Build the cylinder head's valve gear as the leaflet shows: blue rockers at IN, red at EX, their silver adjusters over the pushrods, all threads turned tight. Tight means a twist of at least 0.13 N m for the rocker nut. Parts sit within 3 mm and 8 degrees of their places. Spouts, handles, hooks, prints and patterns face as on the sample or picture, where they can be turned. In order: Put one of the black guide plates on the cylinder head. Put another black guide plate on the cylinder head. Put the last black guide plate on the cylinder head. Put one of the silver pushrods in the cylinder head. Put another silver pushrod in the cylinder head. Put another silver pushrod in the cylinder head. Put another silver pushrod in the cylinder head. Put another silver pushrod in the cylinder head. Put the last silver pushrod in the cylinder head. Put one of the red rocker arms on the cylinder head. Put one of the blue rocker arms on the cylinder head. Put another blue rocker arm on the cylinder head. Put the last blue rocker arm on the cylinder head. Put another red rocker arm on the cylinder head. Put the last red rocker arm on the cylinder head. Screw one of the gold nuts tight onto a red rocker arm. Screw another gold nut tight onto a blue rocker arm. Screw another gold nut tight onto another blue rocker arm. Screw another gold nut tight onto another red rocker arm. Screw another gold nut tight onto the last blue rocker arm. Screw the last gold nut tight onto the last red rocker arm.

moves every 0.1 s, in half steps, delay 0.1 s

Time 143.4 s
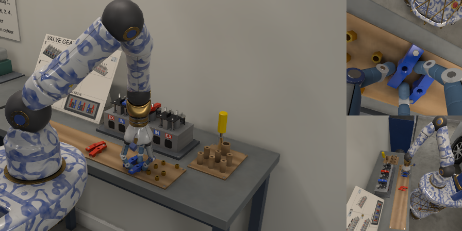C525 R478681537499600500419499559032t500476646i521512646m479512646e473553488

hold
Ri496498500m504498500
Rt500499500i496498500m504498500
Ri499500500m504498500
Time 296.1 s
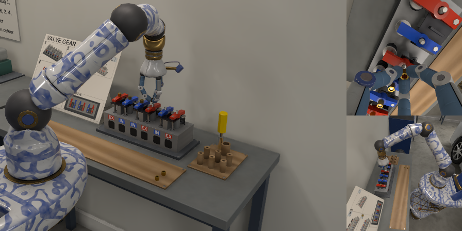C525 R488646590501600500448500415007t500489646i510506646m490506646e474560513

R500512500
R500512500
R500512500
hold
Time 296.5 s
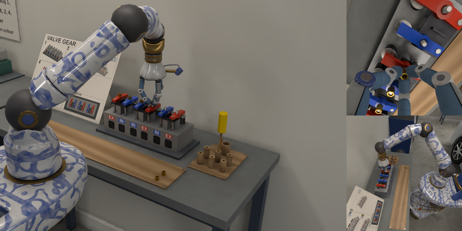C525 R488649590501600500448500415007t500489646i510506646m490506646e475561514

hold
R500502500500532500500e498500504
R500502500500566500500
R500502500500590500500
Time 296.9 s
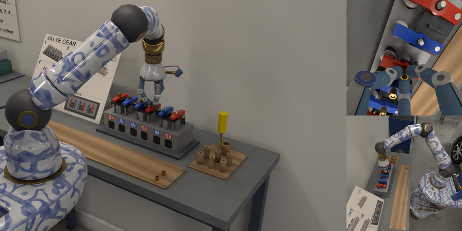C525 R488649590501600500429500429007t500489646i510506646m490506646e474560514

R500502500500608500500
R500500500500614500500
R500502500500616500500
R500502500502616500500
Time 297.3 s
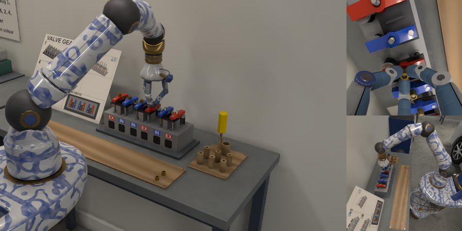C525 R488649590500600499400501507007t500489646i510505646m490506646e468556518

R500500502502616500500e477486512
R500500502500614500500
R500500502500616500500
R500500500500614500500
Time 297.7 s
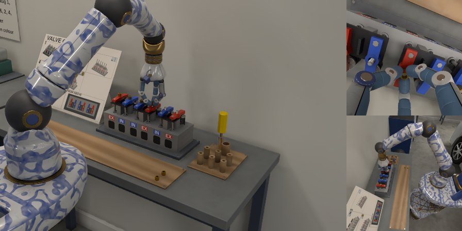C525 R488649590500600499442501581007t500489646i510505646m490506646e462552521

R500500500500614500500
R500500502500616498500
R500500502500614498500
R500500500502614500500e483494511
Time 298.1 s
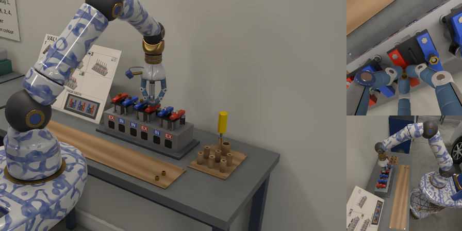C525 R488649590501600499527501596007t500489646i510505646m490506646e456550525

R500500500502612500500
R500500500500614500500
R500500500500614500500
R500500500500614500500
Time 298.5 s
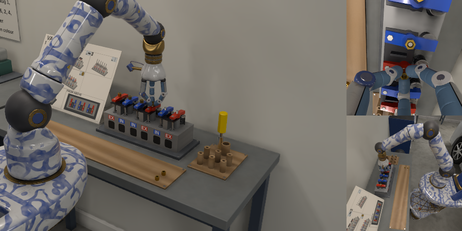C525 R488649590500600499591500542007t500489646i510505646m490506646e451549527

R500500500500614498500
R500500500500614498500
R500500500502614500500
R500500500502614500500i486494492m511492493
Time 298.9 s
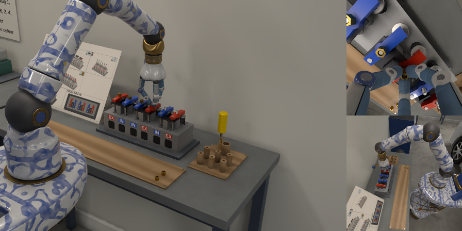C525 R488649590500600499590500457007t500489646i510505646m490506646e446548531

R500500500500614500500
R500500500500612500500e485500513
R500500500500614500500
R500500500500614500500
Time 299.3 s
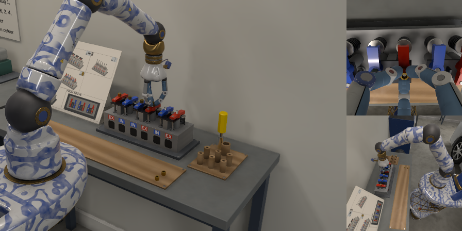C525 R488649590500600500524500403007t500489646i510506646m489506646e442548534

R500500500500612498500
R500500500500598500500
R500500500500578500500
R500500500500544500500
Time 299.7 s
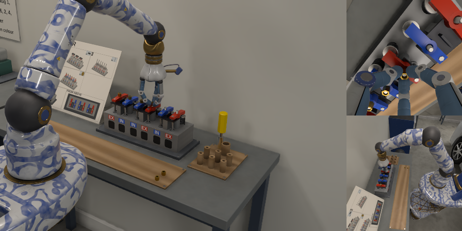C525 R488649589500600500452500412007t500489646i510506646m489506646e438549537

hold
R498500500498502500500
hold
hold
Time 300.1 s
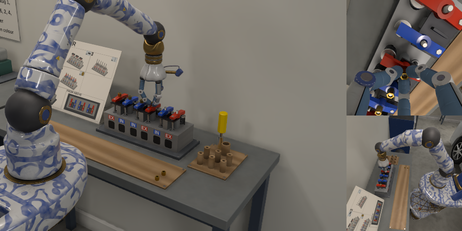C525 R488649589501600499447499415007t500489646i510506646m489506646e437549538

R500500500500498500500t500508496i490494494m509495495
R500500500500490500500t500503499i496498499m503498499
R500498500500466500500t500499500i501500500m499500500
R500500500500438500500t500499500i501501500m499501500
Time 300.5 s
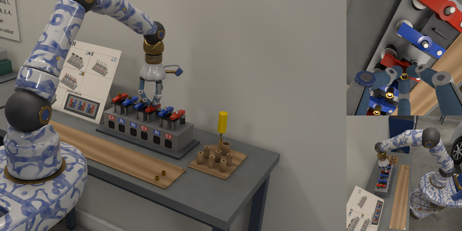C525 R488649589501600499458499409009t500488647i511507647m488506646e438549537

R498500500500414502500t500498499i502501499m499501499
R498500500500396502500t500498500m498501500
R500500500500392500500t500498500i502500500m498501500
R500498498500390500500t500498500i502500500e525496480
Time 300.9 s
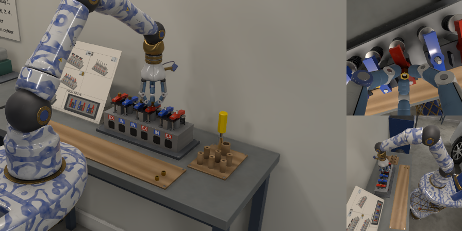C525 R488649589500600499530499405014t500486646i513508646m487507646e442548535

R500498500502390500500t500499500m500501500
R502500500502388500500t500499500
R500500500500390500500t500499500m500501500
R500500500498390500500
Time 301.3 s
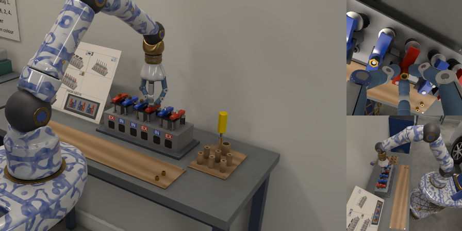C525 R488649590500600499592499460016t500484646i514508646m486508646e447548531

R502498500500390500500m499500500
R500498500500390502500
R500500498500388502500
R500500500500390500500e527506482
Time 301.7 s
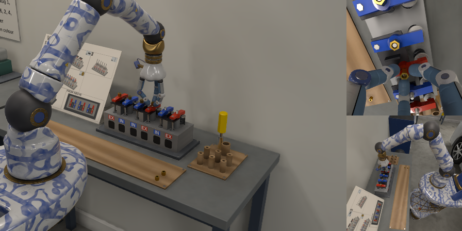C525 R488649590500600499591500542017t500484646i514508646m486508646e451549528

R500500500500390500500
R500500498500392500500
R500500500500390500500
R500500500500390500500
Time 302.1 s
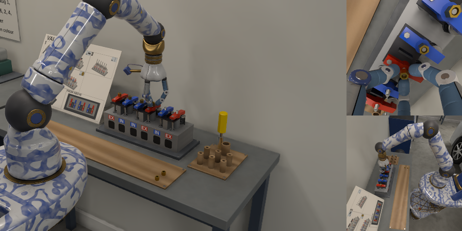C525 R488649590500600500528500596017t500484646i514508646m486508646e456550524

R500500500500390500500
R500500500498388500500
R500500500498392500500
R500500500500390502500e531516482
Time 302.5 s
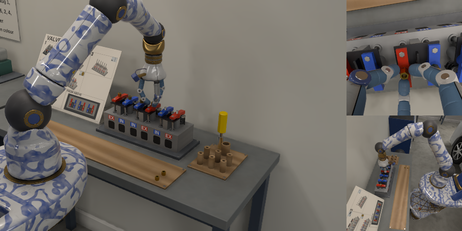C525 R488649590500600499446501584017t500484646i514508646m486508646e461552521

R500500500500390502500
R500500500500392500500
R498500500500406500500
R500500498500426500500
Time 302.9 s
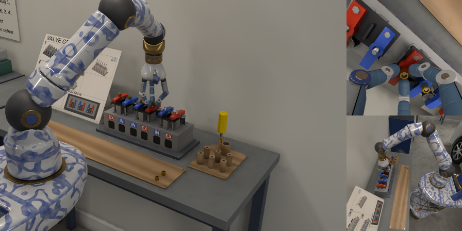C525 R487649590500600499402500520017t500484646i514508646m486508646e467555518

R502498500500458500500
R500498500500486500500
hold
hold
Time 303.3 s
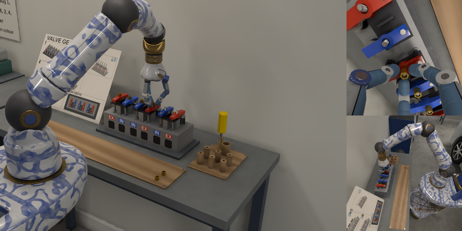C525 R488649590500600499400500501017t500484646i514508646m486508646e468556517

Rt500502500i498499500m502499500
R500500500500508500500t500505500i496498500m504498500
R500500500500532500500
R500500500500560500500t500505500i496498500m504498500
R500500500500586500500t500501500i499499500m501500500
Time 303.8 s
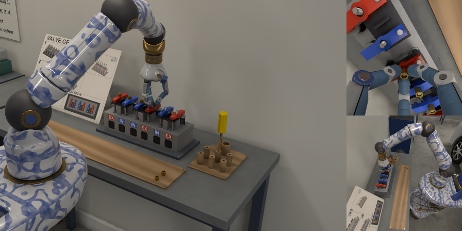C525 R488649590500600499402500519011t500487647i512507647m488507647e467555518

R500500500500604500500t500505498i494497497m505497497e479488511
R500500500500608500500t500509495i489494493m510493493
R500500500500612500500t500511493i486492491m513491491
R500500500500610500500t500510494m512492493
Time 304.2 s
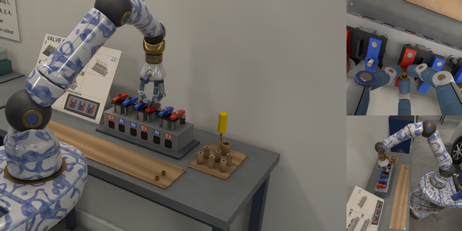C525 R488649590500600499444500583008t500488646i510506646m489506646e461552521

R500498500500612500500m512493493
R500498500500612500500i488493493
R500498500500612500500
R500498500500610500500e481494513
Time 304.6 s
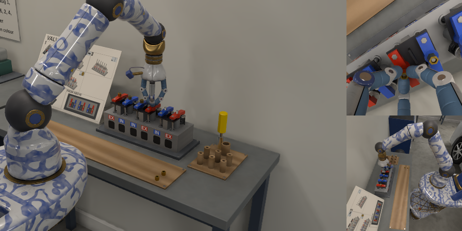C525 R488649590500600499526501596007t500488646i510506646m489506646e456550525

R500498500498610500500
R500498500498610500500
R500498500500610498500
R500498500500610498500
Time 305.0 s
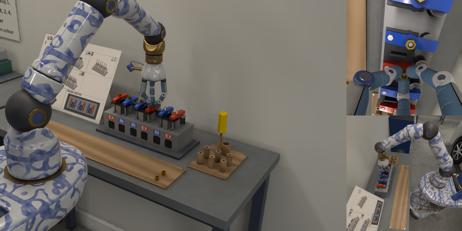C525 R488649590500600499590501544007t500488646i510506646m489505646e451549528

R500498500500610500500
R500498500500610500500
R500498500500612500500
R500498500500612498500e483498511
